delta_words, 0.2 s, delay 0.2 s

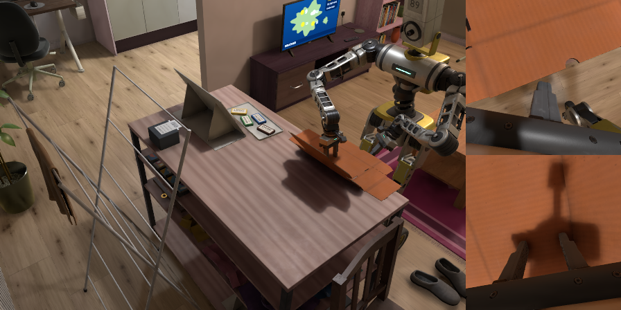R 445 1182 1432, 11 99 -13, -78 0 -62, 50. L 657 1210 1483, -53 85 -8, -7 5 100, 0. Base. Camera 2058, -1 63 78, 100 1 0

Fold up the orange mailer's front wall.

R down 16 tipaway 0 L left 16 up 19 near 13 tipaway 0 open 1 B500500500
